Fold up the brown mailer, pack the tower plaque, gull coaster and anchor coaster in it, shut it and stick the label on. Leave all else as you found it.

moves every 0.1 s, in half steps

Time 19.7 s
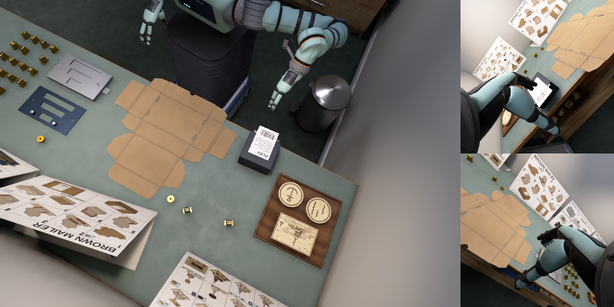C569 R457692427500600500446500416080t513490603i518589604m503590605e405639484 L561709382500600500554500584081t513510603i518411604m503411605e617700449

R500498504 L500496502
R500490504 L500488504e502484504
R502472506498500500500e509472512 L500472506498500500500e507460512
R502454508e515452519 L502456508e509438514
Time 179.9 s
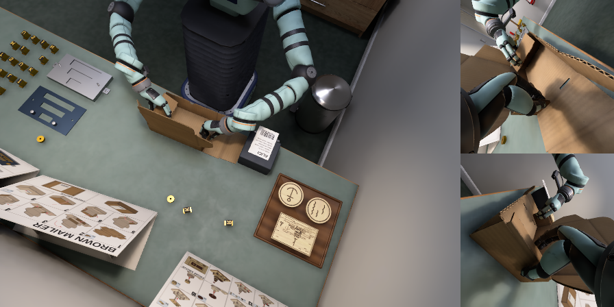C569 R458741376497593463588485454051t512507604i517571605m504571605e418716469 L504746358489598481595506470000t512466603i517457604m504454605e585708404

hold
hold
R498504506496500506500t500505500i501498500m500499500
R497508510493498512500t501508500i501496501m500498500
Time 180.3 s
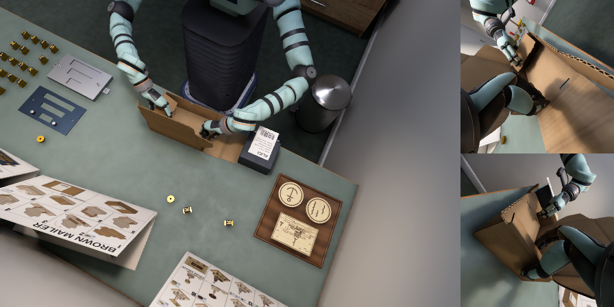C569 R458741376493593463588489454050t512508604i517571605m504571605e418715469 L504746358489598481595506470000t513466603i517457604m504454605e585708404

R494510508491498513500t501508500i501495500m500497500
R494508506487498513500i500494500
R494506506485496511500t500505500i500494500m500497500
R494504506484496509500t500507499i500493499m500496499 L500502500
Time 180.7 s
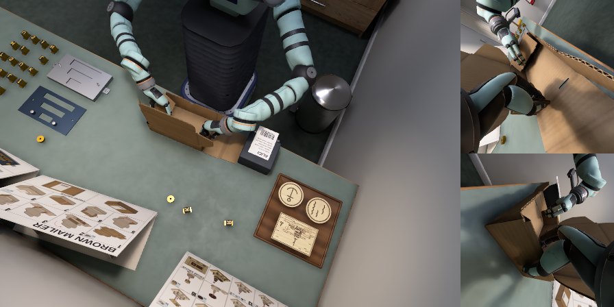C569 R457743377485588454590493457041t513514604i518568605m504568605e416718472 L504746358489598482595505470000t513466603i517457604m504454605e585708404

R494504506484498507500i500493499
R494504506484498507500
R494504506484498503500i500493500m500498500
R492502506484500499500t501502500
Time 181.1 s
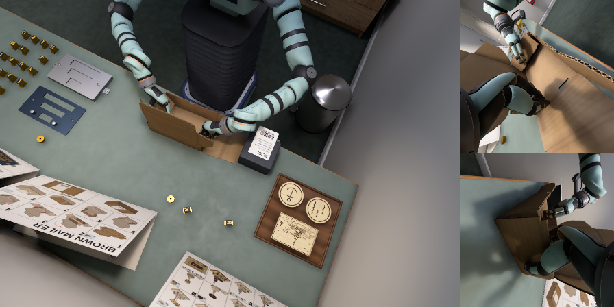C569 R456744378482581444591492459034t512519604i518566605m504565604e415722476 L504746358488598482595506470000t513466603i517457604m504454605e585708404

R492500506486502497500t501502500m500498500
R492500506488502497500t501504500m500498500 Lt506473485i499516491m500511494
R490500507490500495500m500498500
R490502507492500494500i500493499m500498500
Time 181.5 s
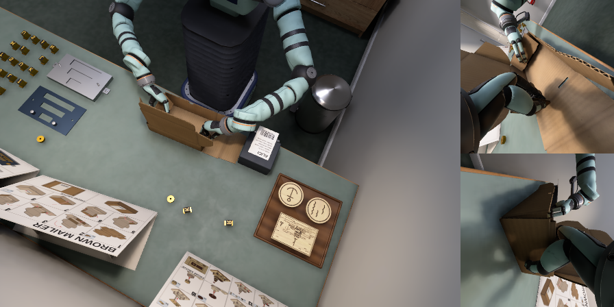C569 R454745378484575436590485460030t513522604i518565606m504562604e414726481 L504746358488598482595506470000t513466603i518458604m506454605e585708404

Rt500504499i500492499m500497500 Li498516492m498512494
Rt500504499i500491499
R500498502t500505499i500490499m500496500 L500496502500500500500
Rt500506499 Lt509473485i498514492m504512494
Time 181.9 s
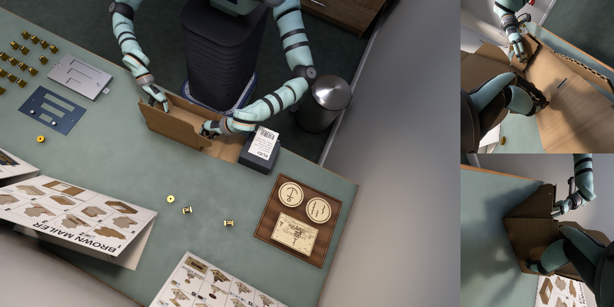C569 R454745379485574435590483460026t513523603i518564606m504561605e414727482 L504746359488598482595506470000t510466603i518458604m500453605e585708404

Rt501508498i500489498m500496499
Rt501510498m500496499
Rt501511497i499489497m500496499 L500498502i498515491m500513493
Rt501512497i499488498m500496499
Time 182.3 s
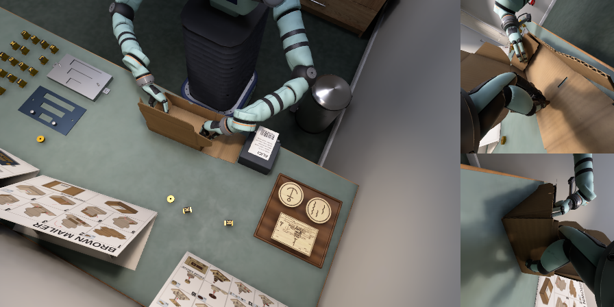C569 R454745379485574435590483460024t513523604i518562605m504559605e414727482 L504746358488598482595506470000t512466603i518457604m504453605e585708404

Rt502514496i499488497m500495499
Ri500488497m500494498 Lt509473485i498514493m504511495
Rt502513496i500487497m500494498
R496502504t502513496m500494498
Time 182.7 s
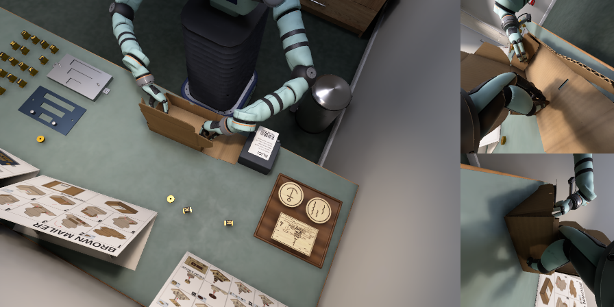C569 R454745379485574435590483460017t513527603i518558605m504557604e414727482 L504746358488598482595506470000t512465603i518457604m502453605e585708404

R494508504498500498500t502514495i499488497m500494498 Li498516491m502513493
R494508504t503515495i499487496m500493498
Rt504515495i499486496m500492498
R498504502t504515495i500485496 Lm498514492
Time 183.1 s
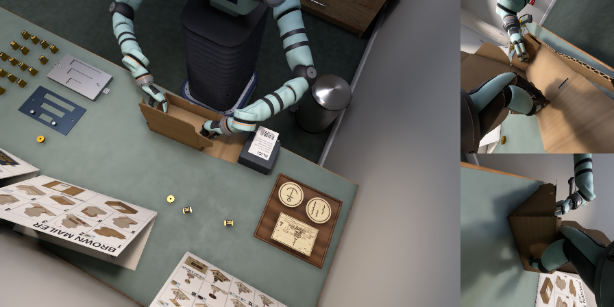C569 R453746379485574434590482460014t511530602i517556605m503556604e413728483 L504746358488598482595506470000t513465603i518457604m507454605e585708404

R498504502502500500500t505516494i500485495m500491497
Rt505518493i500484495m501490497
Rt506519492
Rt506520492i499484495m501490497
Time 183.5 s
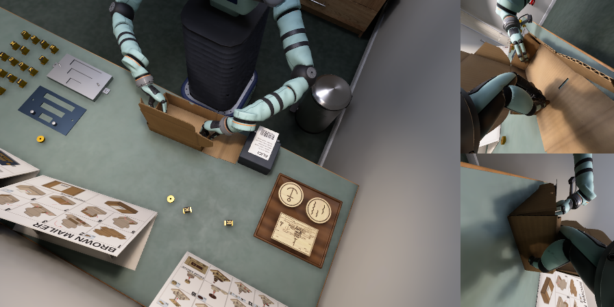C569 R453746379485574435590482460010t511531602i518553605m504554604e413728483 L504746358488598482595506470000t512465603i518457604m506454605e585708404

Rt506521491i499484494m500490496
hold
Rt507522489i499484493m500489495 Lt509473485i498516492
hold
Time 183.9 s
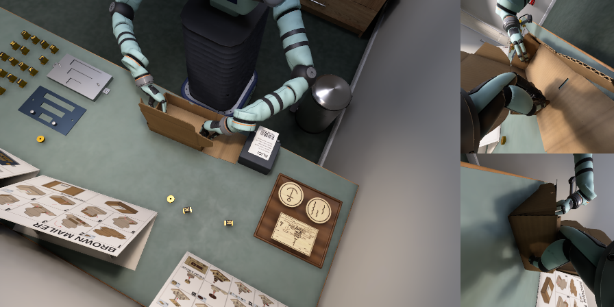C569 R453746379485574435590483460007t511532602i519552605m504553604e413728483 L504746358488598482595506470000t513465603i518457604m506454605e585708404

R502504502t507523488i498483493m500489495
hold
R504504502t507524488i498484493m500489495
Rt508524487
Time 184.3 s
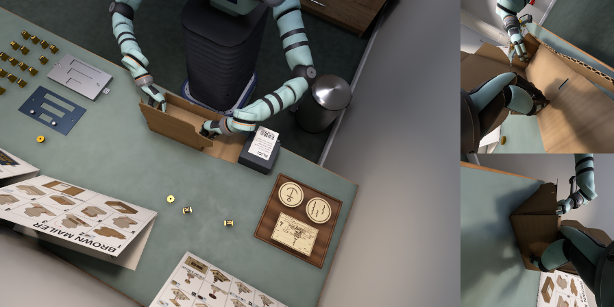C569 R453747379485575435590483459004t511534601i518549604m503552604e413728483 L504746358488598482595506470000t513465603i518457605m506454605e585708404

Rt509525487i499484493
hold
hold
hold
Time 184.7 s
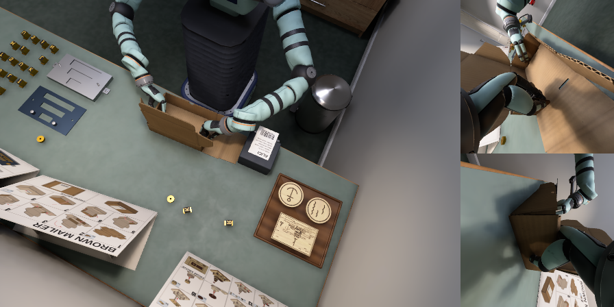C569 R453747379485575435590483459003t511534602i519549604m503551604e413728483 L504746358488598482595506470000t513465603i518457605m506454605e585708404

R502506502t509522488i498487493
R502510502t508517492i498490495m500492496
R502514502t508513495i498493497m500494497
R502518502t508510496i500495498m500495497
R500522502t503509497m501498499
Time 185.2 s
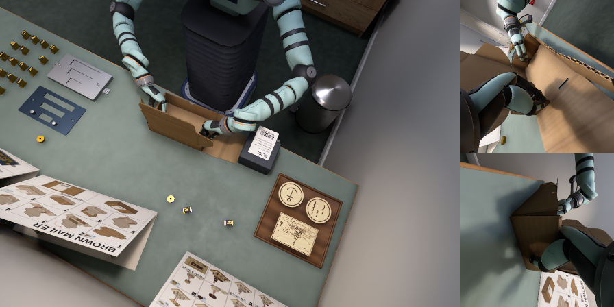C569 R453747379485575435590482459005t511533602i517549604m503551603e414728483 L504746359488598481595506470000t513465603i518457605m506454605e585708404

R500524502t503508497
R500526502t503507498i500497499m501499500
hold
R498524500t505506498i500498499
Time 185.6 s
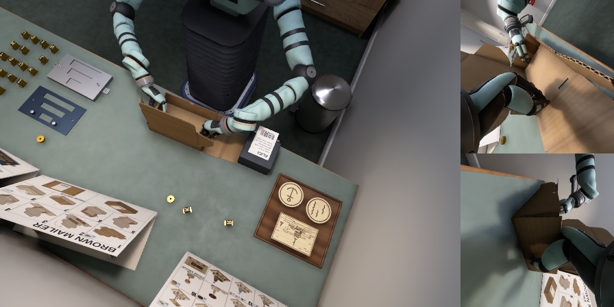C569 R453748379485576437589483458006t509531602i517548604m504551604e414728482 L504746359488598482595506470000t513465603i518457605m506454605e585708404

Rt505506498 Lt510473484m499514492
hold
Rt504506499i500499500
R498518500t504507499i500498500 Lm501512494
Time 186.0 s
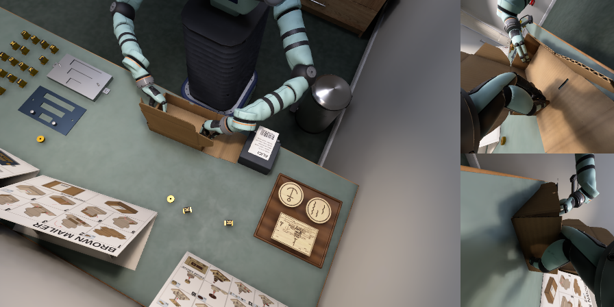C569 R453748379486576437589483458006t509531602i518549604m504551604e414728482 L504746359488598482595506470000t513466603i518457604m502454605e585708404

R498508502 L498496498
R496498504t504508498i500497499m500498500 Lm502511495
R488498509 L490496503
R479498517494500500500 L477496511500500500500
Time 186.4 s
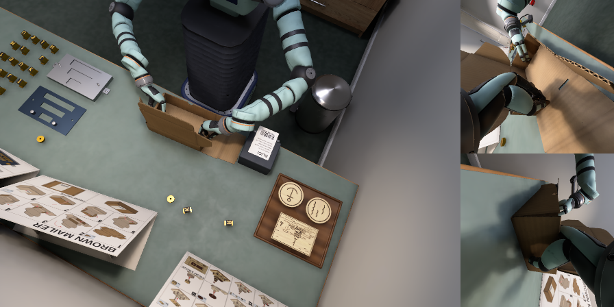C569 R452748380485576437589483458006t510531603i518549604m504551604e413728483 L502746359488598482595506469000t513465603i518457605m502453605e584708404

R463500528494502500500i499496499 L461496520500502500500
R450500535m500497499 L447496525498504500500m502512493
R438500539496502500500 L435496529498504500500
R434500541498504500500t502509498 L429496530500504500500
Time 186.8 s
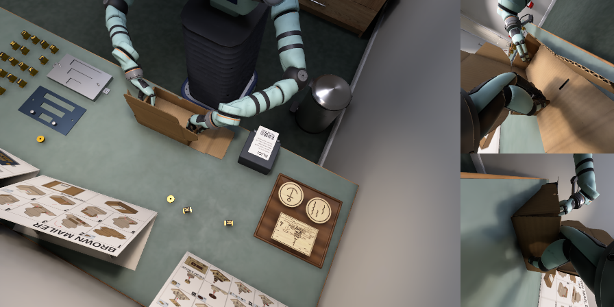C569 R440748387482575436588483456006t511531603i517548604m504550604e406728491 L490745364488598482594506466000t514465603i518457605m504454605e577709403

R434500541498504498500i500496499 L429498530500506500500t509473485m501513493
R434502541498504500500t501509497e473500551 L432498532500506500500
R436502541498504500500t501510497 L434498532500504500500m500514492
R440502537498504500500i500495498m500496499 L437498527500504500500m498515491
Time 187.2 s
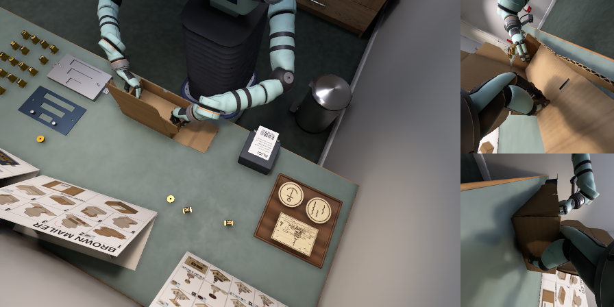C569 R426748395480575437586483452005t511531603i517548604m504551604e399727502 L474746371487598483592506462000t514465603i518457605m504454605e566710401

R452502531 L451498523500504500500
R465502522498500500500 L467498516m501512493
R481502513 L482498509
L496498502m500513492
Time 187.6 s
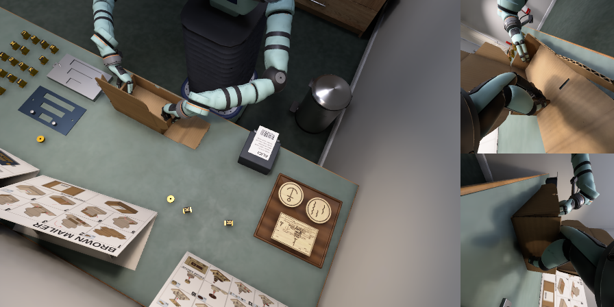C569 R420748399479575437585483451005t510531604i518548604m504550605e396725508 L468745373487598483592505461000t514465603i518457605m507454605e559710401

Lm498515491
hold
R500500502t501507498i500497499m500497499 Lt507479490i498512494m501510495
R500498498t500502500i500499500m500499500 L500498500t503492497i499504498m501504498
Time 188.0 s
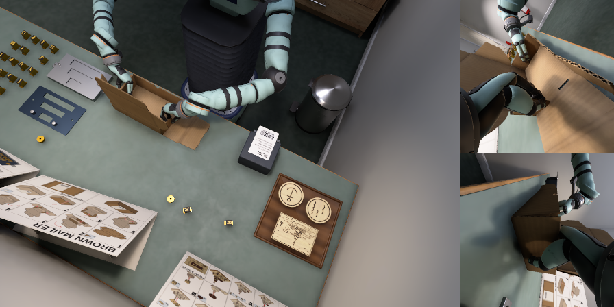C569 R420748399479575437585483451005t510531604i518548604m504550605e396725508 L468746373487598483592505461000t512466603i516457604m502454605e559710401

R498494496t500499500i500501500m500501500 Lt501500500i501499500m502500500
R500482500502496498500t500499500i500501500 Lt502501500i502499500m501499500
R504470508508496494500t500498500i500502500m500502500 L502492502t502501500i501498500m501498500
R509450516517496489500t500498500i500503500m500503500 L502468504t502502500i501498500m500498500
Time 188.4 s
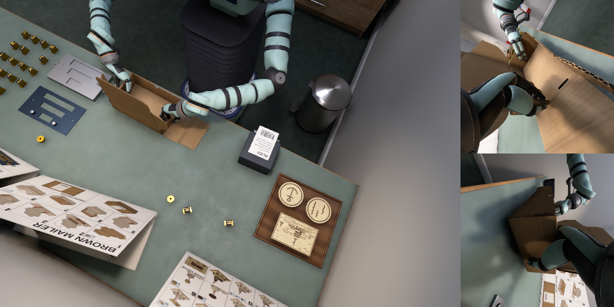C569 R420743399483579441586483452010t510528604i518550604m504552605e394722506 L468745373487598483592505461003t513468604i518455605m503451605e559710401

R511436519525494485500t500494500i500506500m500506500 L502442504t501505500i501493500m501494500
R511430519529492482500t501488500i500512501m500511500 L512434507502498500500t500513500i500487500m500489499
R511434517533494482500t502483500i500517501m500515500 L525440515504496498500t499517501i499483501m500485500
R522460499533504484500t502481500i500520501m500518500 L547462526508490496500t499519501i499481501m500484500
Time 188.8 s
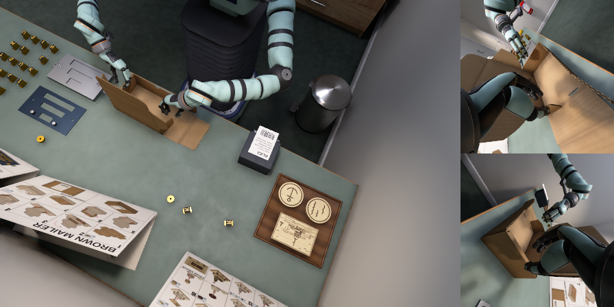C569 R422730403495592460585483450036t511516604i518564606m504565605e389709501 L471732376488598484593505464029t513481604i518440605m504439605e562704398

R533486480531516488500t501484500i500515500m500514500 L570484536512484493500t499519500i499481500m500482500
R539498474530520492500 L580496542516482491500t500519500i500481500m500481500
R539502474530520492500 L582496544516480491500t500518499i500481499m500481500
R539504476530520492500t501498500 L580498544516480491500t500516499i500486499m500485500
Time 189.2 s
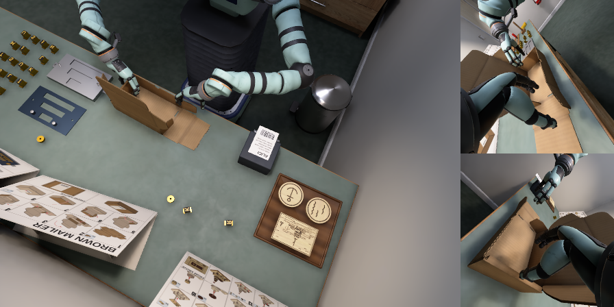C569 R431731398498599484576491435060t512503604i518576605m504576605e392703489 L489730385496600492598503479074t513503605i518416605m504417606e580700400

R535506476528520493500i500501500 L576504542514482491500i500491499
R527528481522516495500 L556528535512488493500
R521552487516510497500 L531550524510492495500
R512562493508506498500 L513538513
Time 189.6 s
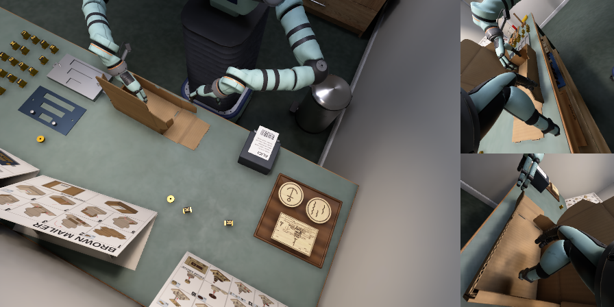C569 R437740394500600500568500427061t513502604i518576605m504576605e398702480 L500738391500600500599500487081t513510603i518412605m504411605e592700405

R502560500
R498546504 L500498504
R498532504
R502514502
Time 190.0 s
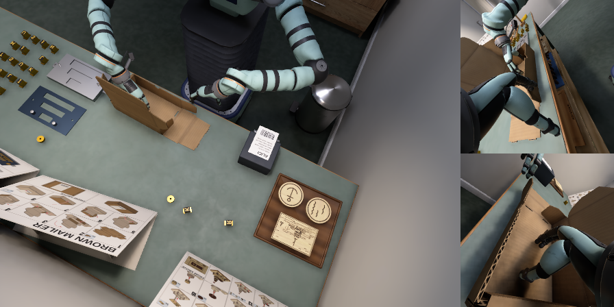C569 R437750394501600500568499427061t513502604i518576605m504576605e400708481 L500739392500600500599500487081t513510603i518412605m504411605e593700405

R502502502
hold
hold
Rm499501500
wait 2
R500500502
R500504502
